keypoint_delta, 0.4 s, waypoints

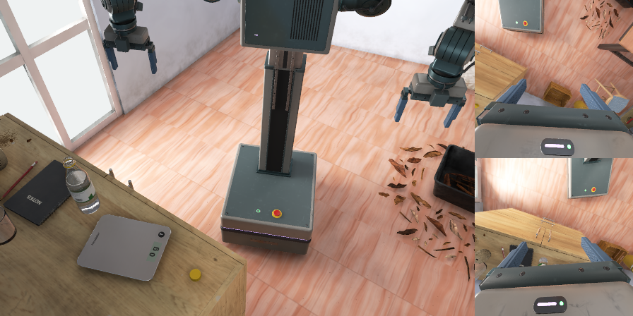R -303 664 962, 0 100 0, 98 0 -18, 110. L 468 665 734, 0 100 0, 98 0 -18, 110. Camera 982, 0 74 67, 100 0 0

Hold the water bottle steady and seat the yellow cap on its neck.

R500559500500500501500501501 L500560500501499500501499500
